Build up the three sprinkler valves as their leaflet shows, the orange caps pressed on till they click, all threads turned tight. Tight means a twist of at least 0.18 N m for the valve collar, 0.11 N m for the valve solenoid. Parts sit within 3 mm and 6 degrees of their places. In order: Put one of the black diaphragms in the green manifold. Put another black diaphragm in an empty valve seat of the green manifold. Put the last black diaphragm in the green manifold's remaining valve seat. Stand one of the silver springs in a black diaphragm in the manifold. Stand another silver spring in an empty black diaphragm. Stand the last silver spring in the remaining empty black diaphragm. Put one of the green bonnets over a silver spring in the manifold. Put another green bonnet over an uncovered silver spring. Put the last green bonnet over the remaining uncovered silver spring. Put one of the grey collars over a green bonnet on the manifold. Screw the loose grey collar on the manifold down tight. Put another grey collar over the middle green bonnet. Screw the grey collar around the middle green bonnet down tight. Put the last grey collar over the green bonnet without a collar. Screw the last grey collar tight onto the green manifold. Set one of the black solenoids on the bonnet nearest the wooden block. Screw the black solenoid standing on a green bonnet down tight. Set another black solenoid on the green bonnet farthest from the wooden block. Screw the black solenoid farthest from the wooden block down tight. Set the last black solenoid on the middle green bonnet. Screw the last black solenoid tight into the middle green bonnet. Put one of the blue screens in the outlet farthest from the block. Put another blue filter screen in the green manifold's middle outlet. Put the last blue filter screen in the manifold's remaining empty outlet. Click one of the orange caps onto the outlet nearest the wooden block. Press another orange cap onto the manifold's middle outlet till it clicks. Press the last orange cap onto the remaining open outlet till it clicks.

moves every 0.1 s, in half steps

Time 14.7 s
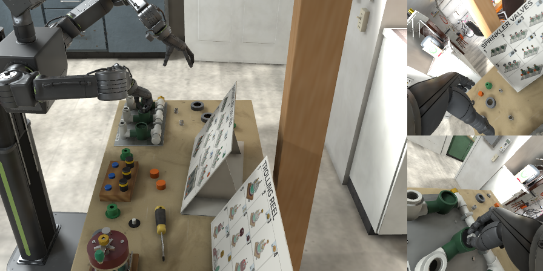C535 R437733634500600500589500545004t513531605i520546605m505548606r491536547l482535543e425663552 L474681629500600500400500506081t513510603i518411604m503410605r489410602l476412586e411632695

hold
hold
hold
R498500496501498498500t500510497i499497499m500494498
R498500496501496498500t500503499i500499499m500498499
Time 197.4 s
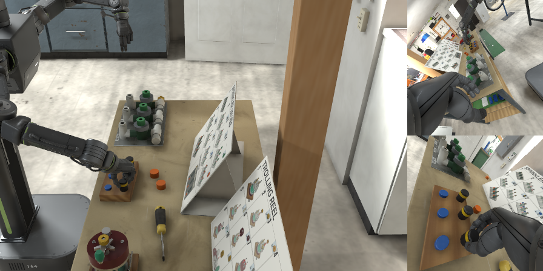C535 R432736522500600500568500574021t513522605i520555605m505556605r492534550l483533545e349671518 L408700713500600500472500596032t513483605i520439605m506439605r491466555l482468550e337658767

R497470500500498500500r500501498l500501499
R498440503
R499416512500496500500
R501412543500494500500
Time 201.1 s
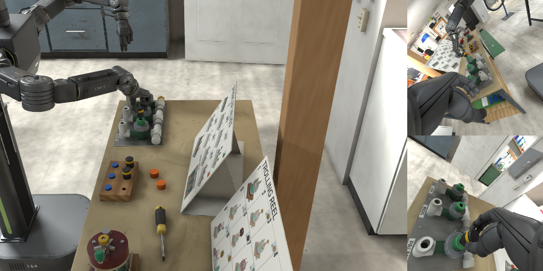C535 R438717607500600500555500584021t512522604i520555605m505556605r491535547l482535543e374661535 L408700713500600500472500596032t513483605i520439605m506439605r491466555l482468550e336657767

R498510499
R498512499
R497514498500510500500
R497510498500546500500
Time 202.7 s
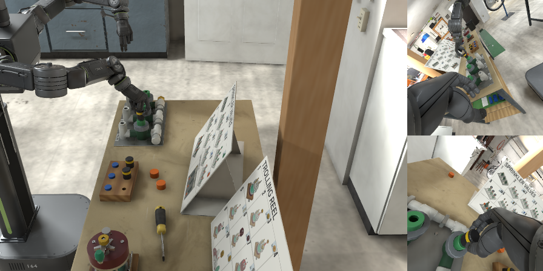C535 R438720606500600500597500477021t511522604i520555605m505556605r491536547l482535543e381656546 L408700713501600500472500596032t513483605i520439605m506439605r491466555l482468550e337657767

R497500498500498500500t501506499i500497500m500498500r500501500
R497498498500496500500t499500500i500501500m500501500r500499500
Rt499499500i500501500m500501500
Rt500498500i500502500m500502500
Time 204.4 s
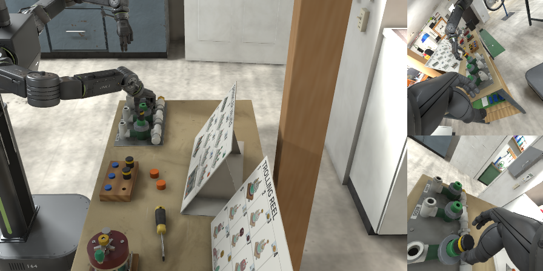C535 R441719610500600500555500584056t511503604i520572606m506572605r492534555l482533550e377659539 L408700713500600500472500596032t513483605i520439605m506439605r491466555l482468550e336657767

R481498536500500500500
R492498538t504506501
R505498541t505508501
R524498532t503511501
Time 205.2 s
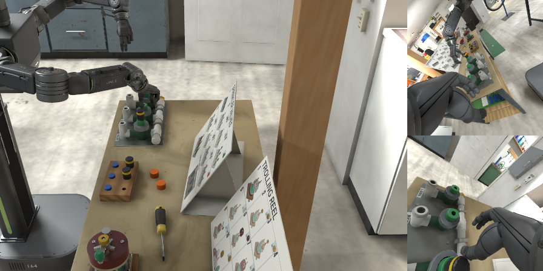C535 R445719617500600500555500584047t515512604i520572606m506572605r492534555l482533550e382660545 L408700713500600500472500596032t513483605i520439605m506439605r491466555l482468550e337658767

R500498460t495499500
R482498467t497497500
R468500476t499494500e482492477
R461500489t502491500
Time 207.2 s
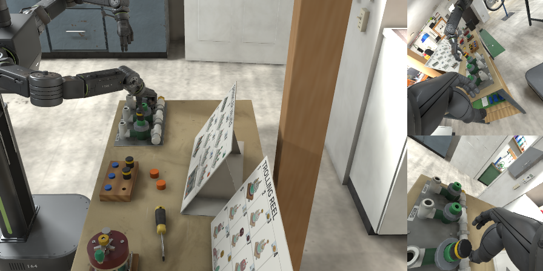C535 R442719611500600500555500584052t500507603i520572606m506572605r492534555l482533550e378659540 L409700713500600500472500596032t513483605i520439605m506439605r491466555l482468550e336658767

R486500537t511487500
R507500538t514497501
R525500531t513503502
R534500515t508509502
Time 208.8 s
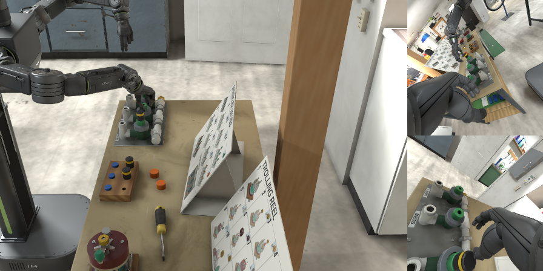C535 R440719616501600500554500584040t494519601i520572606m506572605r492534555l482533550e379659542 L408700713500600500472500596032t513483605i520439605m506439605r491466555l482468550e336658767

R529506514t515464498
R536504492t520472499
R534504470t523479498
R519504454t522488498
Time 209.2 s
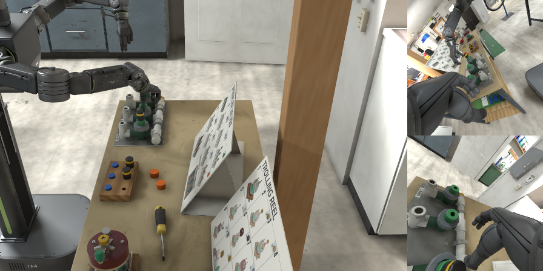C535 R446719618500600500554500584058t508502604i520572606m506572605r492534555l482533550e382660546 L408700713500600500472500596032t513483605i520439605m506439605r491466555l482468550e336658767

R499504444t517492497
R476504448t512490497
R456506458t507487497e471498462
R445506477e475490469
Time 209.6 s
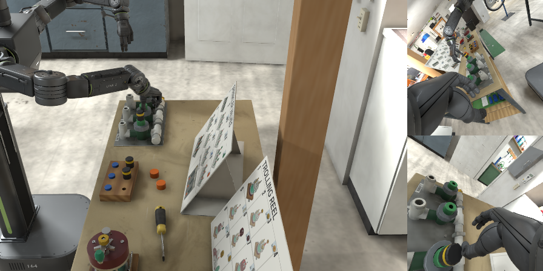C535 R446719612500600500555500584040t519520601i520572606m506572605r492534555l482533550e379661542 L408700714500600500472500596032t513483605i520439605m506439605r491466555l482468550e336658767

R436508495t505475499
R443510490t507471501
R452514467t512469502
R465514457
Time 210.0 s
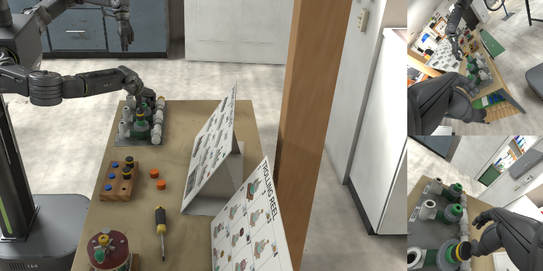C535 R441719611501600500554500584028t505532597i520572606m506572605r492534555l482533550e376659538 L409701714500600500472500596032t513483605i520439605m506439605r491466555l482468550e336659767

R472512460t519463503
R475512469t516459505
Rt516456505
Rt518455505
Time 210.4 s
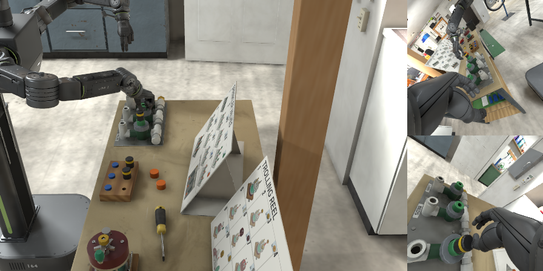C535 R440720609501600500554499584019t509541595i520572606m506572605r492534555l482533550e375660536 L409701714500600500472500596032t513483605i520439605m506439605r491466555l482468550e336659767

Rt517455506
Rt518455506
R484508491
R498506506
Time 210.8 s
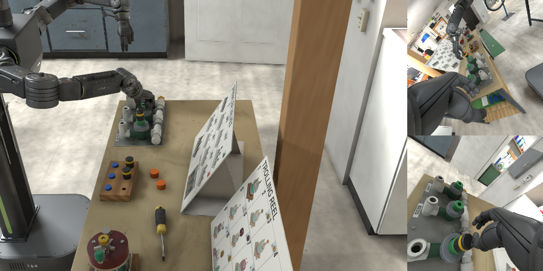C535 R441720608501600500555500584018t510541595i520572606m506572605r492534555l482533550e375660536 L409701714500600500472500596032t513483605i520439605m506439605r491466555l482468550e336659767

R510504520t518455506
R520504530t518456504
R526504536t518460502
R530504540
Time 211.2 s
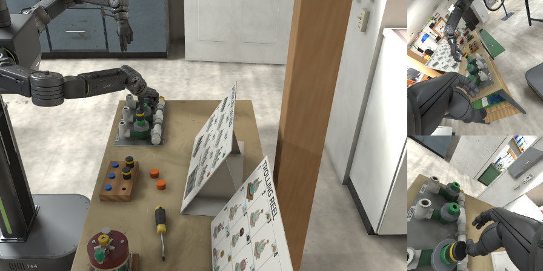C535 R445719612500600500555500584038t515522601i520572606m506572605r492534555l482533550e379660542 L408700713500600500472500596032t513483605i520439605m506439605r491466555l482468550e336659767

R525504533
R513502522t515481498
R504500501t511488498e506502509
R501498476t506492498e498498496
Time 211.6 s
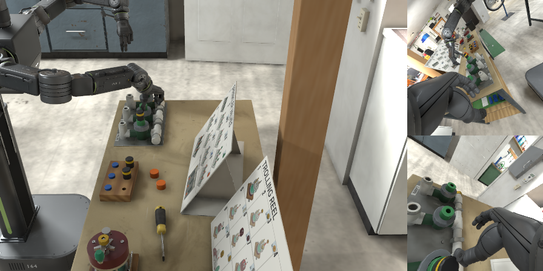C535 R448719617500600500554500584058t527501601i520572606m506572605r492534555l482533550e383661547 L408700713500600500472500596032t513483605i520439605m506439605r491466555l482468550e336659767

R496500458t501493499
R488500449t498492499
R475502449t493489500
R463504453t490484500
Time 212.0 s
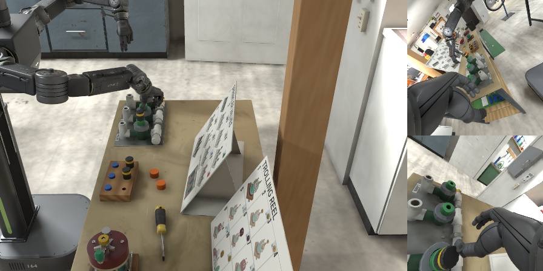C535 R448719613500600500555500583044t532515600i520572606m506572605r492534555l482533550e381661544 L408700714500600500472500596032t513483605i520439605m506439605r491466555l482468550e336658767

R452504465t486479501
R446504475t486474501
R447508478
R451518472t490467502
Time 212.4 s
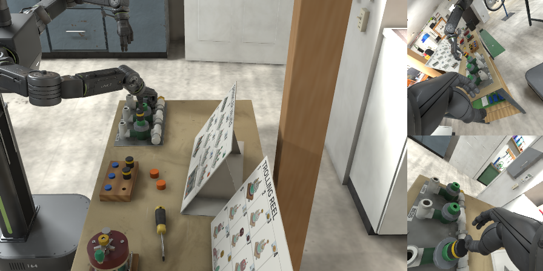C535 R442718610501600500555499583030t519529599i520572606m506572605r492534555l482533550e376660538 L408700714500600500472500596032t513483605i520439605m506439605r491466555l482468550e337658767

R464524471t494467502
R478528476t495470502
Rt500487501
Rt501503502
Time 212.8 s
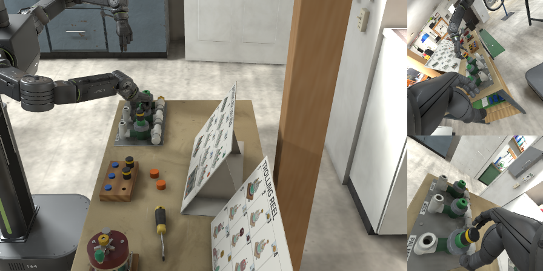C535 R438721605500600500555500583061t512498602i520572606m506572605r492534555l482533550e374661535 L408700712500600500472500596032t513483605i520439605m506439605r491466555l482468550e337658766

Rt500507503
Rt501506502
Rt499504501
hold
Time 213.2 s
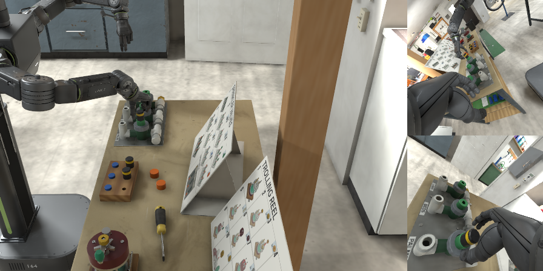C535 R437721606500600500555500584055t513505605i520572606m506572605r492534555l482533550e374661535 L408700713501600500472500596032t513483605i520439605m506439605r491466555l482468550e336659767

hold
R500500500
R498500499
hold
hold
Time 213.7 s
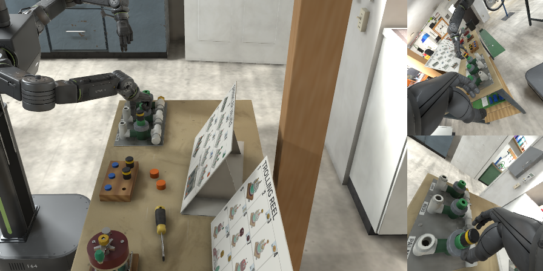C535 R438721606500600500555500584054t513506605i520572606m506572605r492534555l482533550e374661535 L408700713500600500472500596032t513483605i520439605m506439605r491466555l482468550e337658767

hold
R498498499t500502500i500497500m500497500
Rt500503500i500496500m500495500
R497498498i500496500m500495500
R497500498t500503500i500495500m500495500
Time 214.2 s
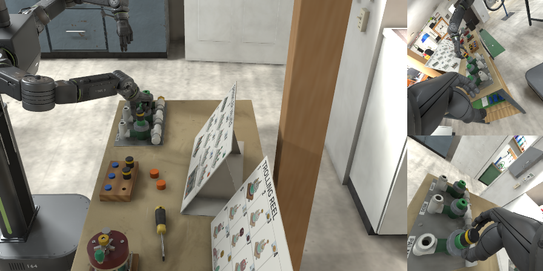C535 R438721606500600500555500584047t513509605i520568606m506567605r492534555l482533550e374661535 L408700713500600500472500596032t513483605i520439605m506439605r491466555l482468550e337658767

Rt500503500i500495500m500495500
Rt500504500i500495500m500495500
Rt500504500i500494500m500495500
Rt500504500i500494500m500495500
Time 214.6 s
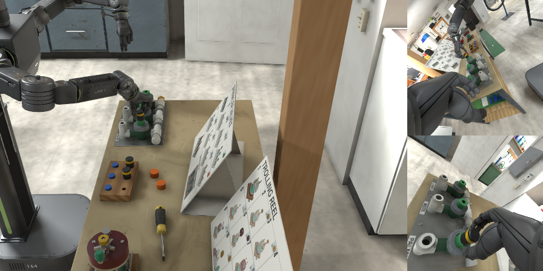C535 R438721606500600500555500584036t513513605i520561606m506561605r492534555l482533550e374661535 L408700713500600500472500596032t513483605i520439605m506439605r491466555l482468550e337658767

Rt500505500i500494500m500495500
Rt500505500i500494500m500495500
Rt500505500i500498500m500495500
Rt500505500m500499500
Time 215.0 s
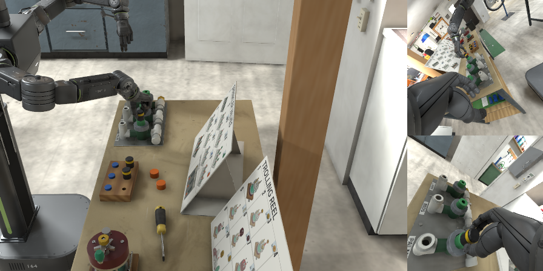C535 R438721606500600500555500584026t513518605i520558606m506556606r492534555l482533550e374661535 L408700713500600500472500596032t513483605i520439605m506439605r491466555l482468550e337658767

Rt500506500
Rt500506500m500501500
Rt500502499i500497499m500499499
Rt501511497i499492498m499493498r500500499
Rt502521492i498486496m499487495r500500498l500500498
R498498499500502500500t503529488i497483494m499484493r500500497l501500498
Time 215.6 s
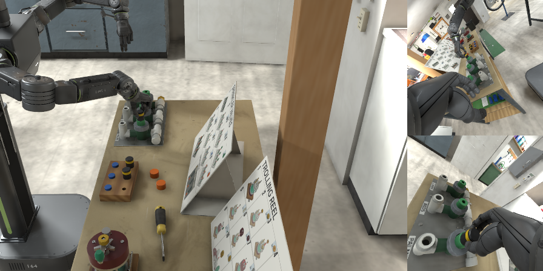C535 R438721606500600500555500584020t513523604i520557605m505555605r492534554l482533549e374661535 L408700713500600500472500596032t513483605i520439605m506439605r491466555l482468550e337658767

R496498495500516500500m500486494
R497498490500530500500r500500498l501501498e494480495
R497498488500542500500r500500498e492476494
R493498485500550500500i498483495m499485494r500500498l500500498e494472498
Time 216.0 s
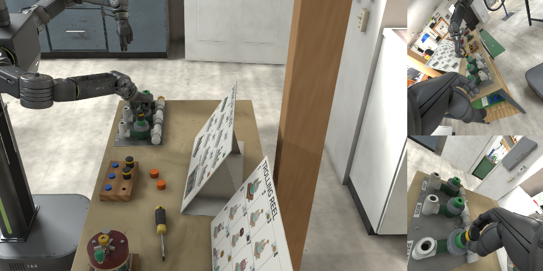C535 R437721606500600500567500574020t512524604i520557605m506557605r492534551l483534546e373659535 L408700713500600500472500596032t513483605i520439605m506439605r491466555l482468550e336658767

R493498485500558500500
R494500488500566500500t504526489i497482494m499484493r500500498l500500498
R493500490500572500500
R493498492500576500500t505524490i496480493m499482492r500501498l500501498
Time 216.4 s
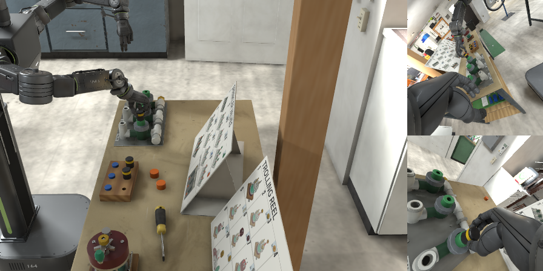C535 R437721605499600500588500547019t510526603i522558606m505558606r492534549l482533544e373656535 L408700714500600500472500596032t513483605i520439605m506439605r491466555l482468550e336658767

R493498492500578500500
R493498492498580499500
R492498494498580499500e532494538
R492498494498576499500t510522491i494480493r500501499l500501499
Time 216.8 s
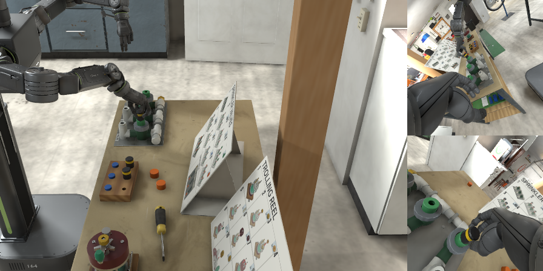C535 R437722606500600501600500507016t507528603i524558606m503556605r492534548l482534543e376656538 L408700713500600500472500596032t513483605i520439605m506439605r491466555l482468550e336658767

R491498496498556499500
R492496494t512522491i494479492
Ri494478492m502487494r500501499
hold
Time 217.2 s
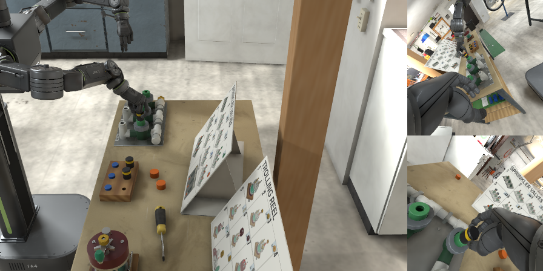C535 R436722605500600500599500489016t510527603i524558606m504554605r492536547l482535543e379656542 L408700713500600500472500596032t513483605i520439605m506439605r491466555l482468550e336658767

hold
hold
R500498503t507518494i495483495m500490496
R506498505t502506499i498494499m500497499
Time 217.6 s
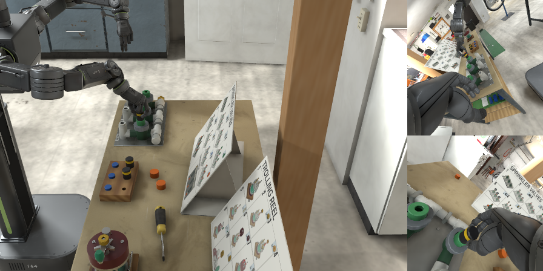C535 R437722605500600500599500488017t513526604i523558606m505553605r492536547l482535543e379656542 L408700713500600500472500596032t513483605i520439605m506439605r491466555l482468550e336658767

R506498505t499500500i500501500m500501500
Rt498500499m500503500
Rt499500499i501503500m500503500
Rt500500499i501503500m500503500
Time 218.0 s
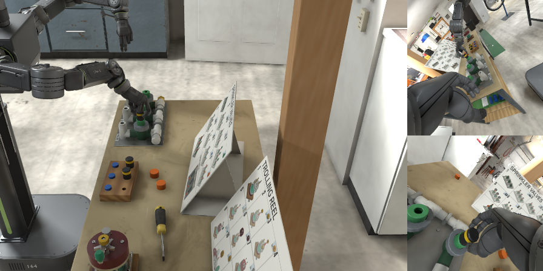C535 R437721606500600500599500488024t510522604i524560606m505556605r492536547l482535543e380656544 L408700713500600500472500596032t513483605i520439605m506439605r491466555l482468550e337658767

Rt501496499i500505499m500506500r500499501l500500501
Rt503490500i498508499m500511500
Rt504489500i497505499m500509500r500499505l500499503
Rt502493501i497502500r500499504l501498505
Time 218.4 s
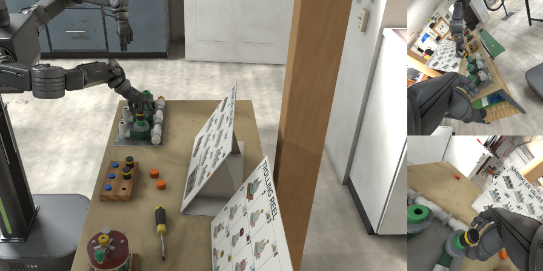C535 R438721606500600500599500488042t513512604i522567605m505566605r492535550l482534545e380656544 L408700713500600500472500596032t513483605i520439605m506439605r491466555l482468550e337658767

Rt501498500
Rr500499504l500500502
Rt500501500l500500501
Rr499500503l500500501
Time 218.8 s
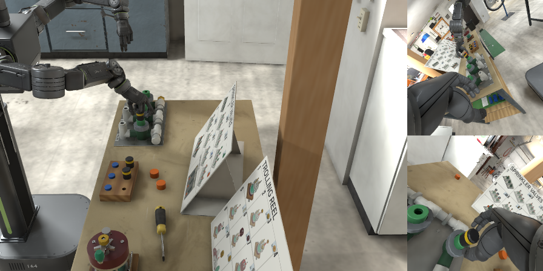C535 R438721606500600500599500488043t513512604i520567605m505567605r492533554l482533548e380656544 L408700713500600500472500596032t513483605i520439605m506439605r491466555l482468550e337658767

Rl500499502
R496498499r500500501l500500501
Rl500500501
hold
R498498499
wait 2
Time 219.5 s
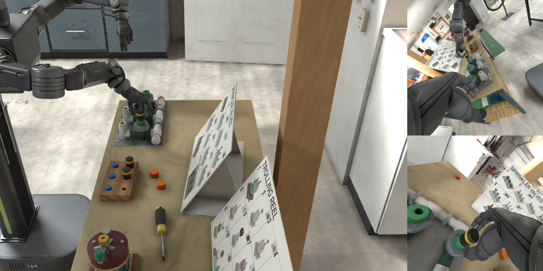C535 R437721606500600500599500488042t513512604i520567605m505567605r492533555l482533550e380656544 L408700713500600500472500596032t513483605i520439605m506439605r491466555l482468550e337658767

R498486499500496500500t500498500i500502500m500502500
R498472496500492500500
R496450485500482500500
R493436465500472500500
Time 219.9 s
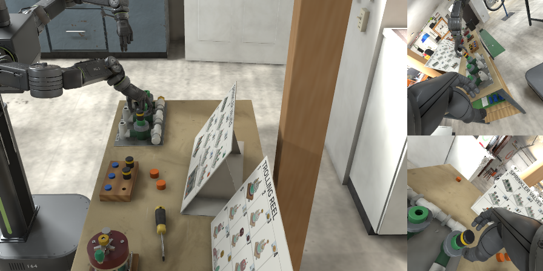C535 R437717605500600500600500493046t513510604i520568605m505569605r492533555l482533550e379654542 L408700713500600500472500596032t513483605i520439605m506439605r491466555l482468550e337658767

R491446431501464498500
R490468399500460500500e417500414
R488494377502458501500e406516411
R488510367502456501500e405522420
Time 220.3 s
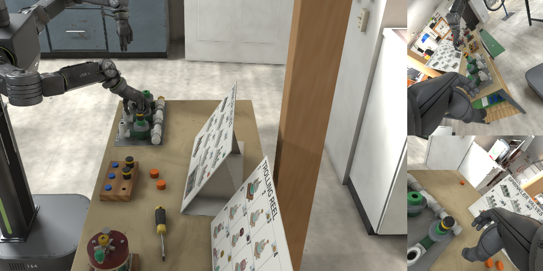C535 R436712590500600500599500516046t513510604i520568605m505569605r492533555l482533550e367654530 L408700713500600500472500596032t513483605i520439605m506439605r491466555l482468550e336658767

R488524367500456500500
R488530367501456498500
R487538372501456498500
R488544375501458498500
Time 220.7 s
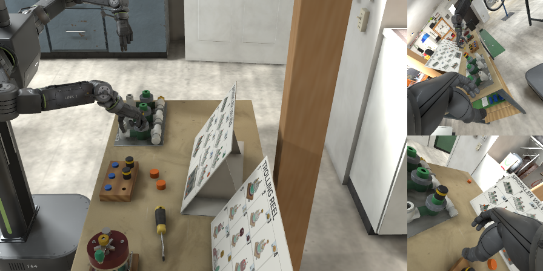C535 R434717569499600501592500539046t513510604i520568605m505569605r492533555l482533550e353659520 L408700713500600500472500596032t513483605i520439605m506439605r491466555l482468550e337658767

R489554383498458499500
R491558397498462499500
R494554424498468499500
R495544452500478497500
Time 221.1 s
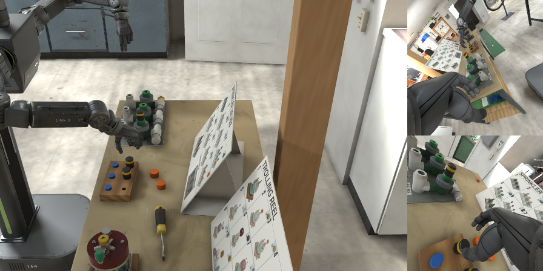C535 R433726554499600501582500557046t513510604i520568605m505569605r492533555l482533550e347664517 L408700713500600500472500596032t513483605i520439605m506439605r491466555l482468550e337658767

R497528478
R497514490498494499500
R497504498
hold
hold
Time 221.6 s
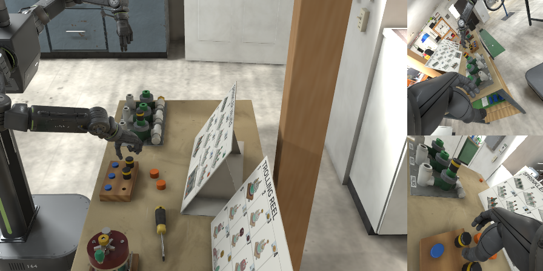C535 R433729552500600500580500560046t513510604i520568605m505569605r492533555l482533550e347665517 L408700713500600500472500596032t513483605i520439605m506439605r491466555l482468550e337658767

hold
hold
R499498502
R498498503
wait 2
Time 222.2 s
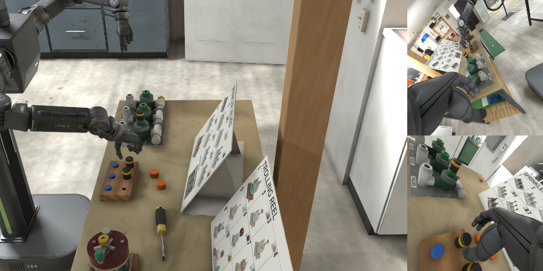C535 R433729552500600500580500560046t513510604i520568605m505569605r492533555l482533550e347665517 L408700713500600500472500596032t513483605i520439605m506439605r491466555l482468550e337658767

R499498502
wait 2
R498510499t500506500i500495500m500495500
R498524499
R497536500i500495500
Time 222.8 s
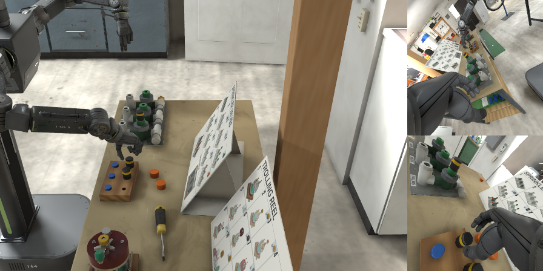C535 R433731552500600500580500560037t513515604i520564605m505564605r492533555l482533550e347666517 L408700713500600500472500596032t513483605i520439605m506439605r491466555l482468550e337658767

R497538500t500504500i500495500m500496500e514504505
R497528500t500503500i500495500m500496500
R497516500t500503500i500495500m500496500
Rt500503500i500495500m500496500
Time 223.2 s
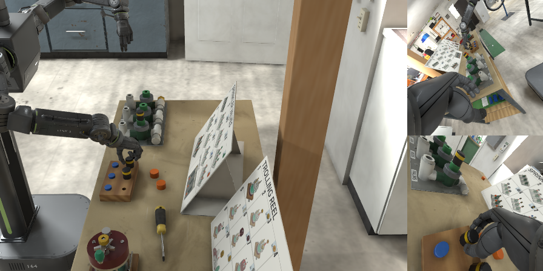C535 R433735552500600500580500560029t513518604i520558605m505560605r492533555l482533550e349666517 L408700713500600500472500596032t513483605i520439605m506439605r491466555l482468550e337658767

Rt500504500i500495500m501496500
Ri500495500m501496500
Rt500501500i499500500m500496500
Rt500499500m500496500
